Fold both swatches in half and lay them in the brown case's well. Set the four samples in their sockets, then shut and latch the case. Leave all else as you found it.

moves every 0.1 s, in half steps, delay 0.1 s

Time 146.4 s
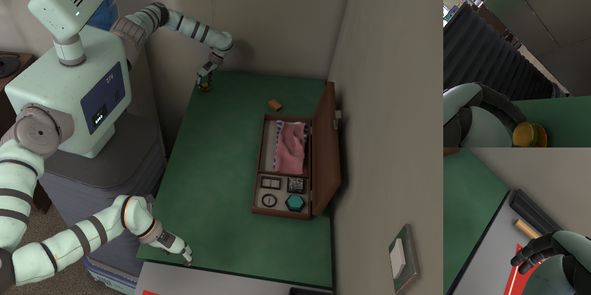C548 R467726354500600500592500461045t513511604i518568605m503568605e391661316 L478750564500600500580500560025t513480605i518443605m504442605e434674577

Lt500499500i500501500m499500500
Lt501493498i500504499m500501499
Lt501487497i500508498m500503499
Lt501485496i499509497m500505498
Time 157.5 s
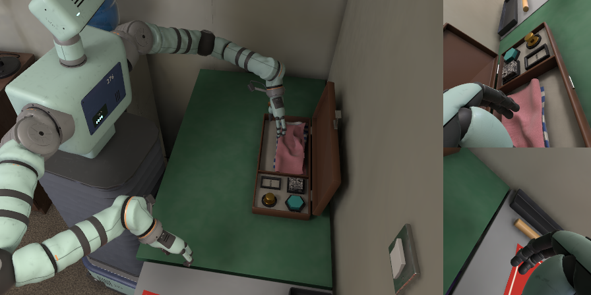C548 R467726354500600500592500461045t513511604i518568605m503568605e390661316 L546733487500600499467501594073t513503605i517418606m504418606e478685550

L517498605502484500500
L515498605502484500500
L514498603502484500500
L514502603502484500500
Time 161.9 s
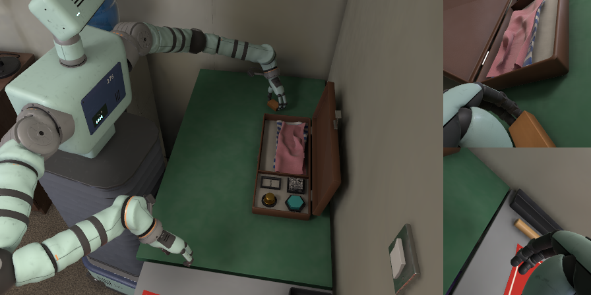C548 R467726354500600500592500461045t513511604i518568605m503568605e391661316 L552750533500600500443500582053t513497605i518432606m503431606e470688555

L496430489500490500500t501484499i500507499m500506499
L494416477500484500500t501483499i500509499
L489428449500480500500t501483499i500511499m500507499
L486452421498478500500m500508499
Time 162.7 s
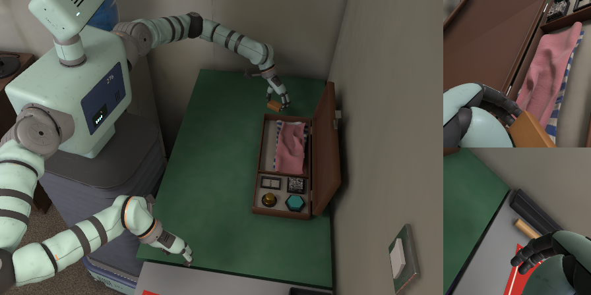C548 R467726354500600500592500461045t513511604i518568605m503568605e391661316 L548732505500600500423500564049t513495605i518433605m503433606e471677561

L484496399498480500500
L484496399500480500500
L484498399500482500500
L484496399498482500500
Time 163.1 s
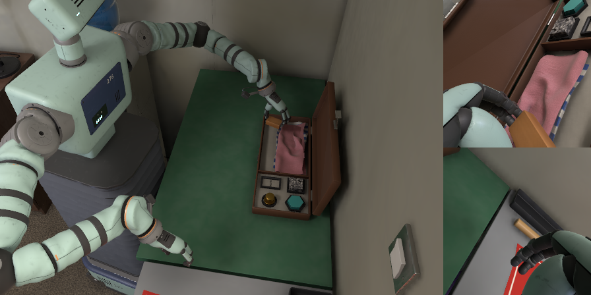C548 R467726354500600500592500461045t513511604i518568605m503568605e391661316 L545732482500600501414499552049t513495604i518433605m503433606e478684551

L484496397498480500500
L484496397500480498500
L484496399500480498500
L484498399500480500500
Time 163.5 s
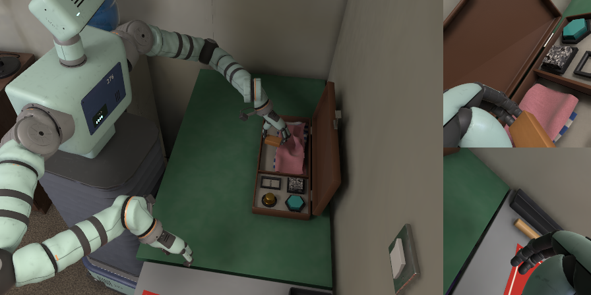C548 R467726354500600500592500461045t513511604i518568605m503568605e391661316 L542732459500600500407500538049t513495604i518433605m503433606e485692534

L484500399498480500500
L483504404498480500500
L485518417500482500500
L488530431500484498500
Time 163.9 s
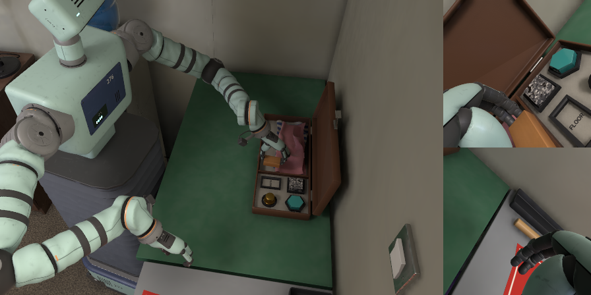C548 R467726354500600500592500461045t513511604i518568605m503568605e390661316 L539734438499600500403499523049t513495604i518433605m503433606e488698513

L491534451500488498500
L493530473500492500500
L496516489t502482499i499510498
L498504498498498498500
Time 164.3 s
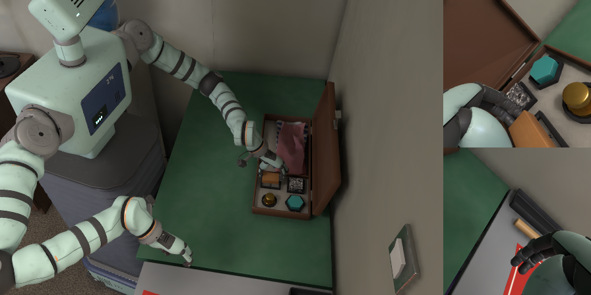C548 R467726354500600500592500461045t513511604i518568605m503568605e390661316 L538741430499600500401499517049t513495604i518433605m503433606e487701504

hold
L499496504500500500500
hold
hold
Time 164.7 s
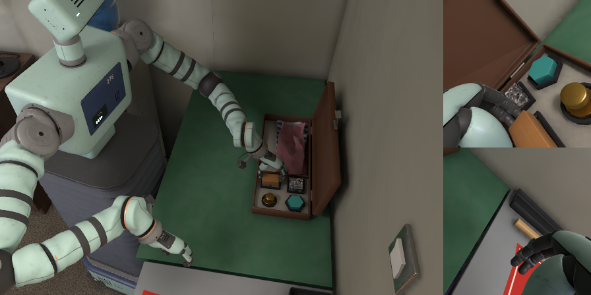C548 R467726354500600500592500461045t513511604i518568605m503568605e390661316 L538741430500600500401500516049t514495605i517433605m503433606e487702504

L501500504500504500500
L503504506500506500500t499482499m501507498
L503506508500506500500
L503506506
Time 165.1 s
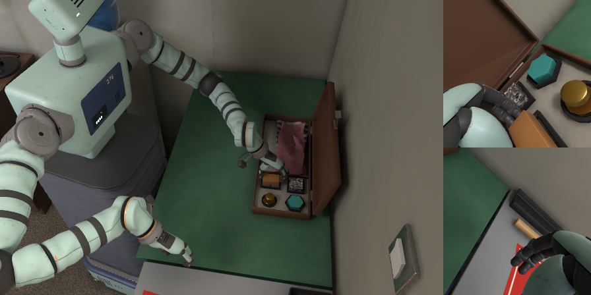C548 R467726354500600500592500461045t513511604i518568605m503568605e390661316 L538742431500600500402500520049t513495605i517433605m504434605e487701505

L500508502500502500500
L498508502500502500500
L498508502
L498508502
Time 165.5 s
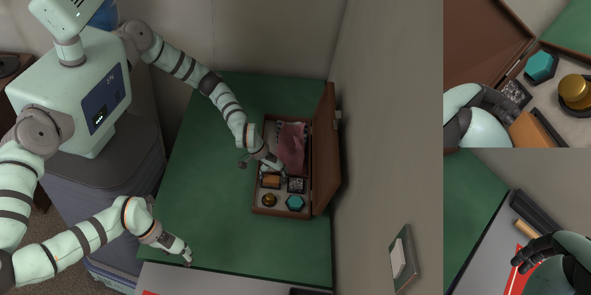C548 R467726354500600500592500461045t513511604i518568605m503568605e390661316 L539745431500600500402500521049t513495605i518433605m504434605e487702505

L498510502
L498506502
hold
hold
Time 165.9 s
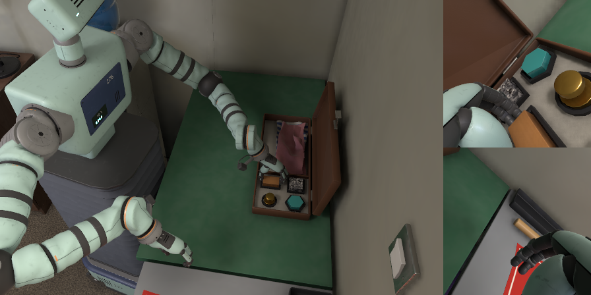C548 R467726354500600500592500461045t513511604i518568605m503568605e390661316 L539746431500600501402500521049t513495605i518433605m504434605e486702505

L498498502
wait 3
L498496502
hold
hold
L498498502
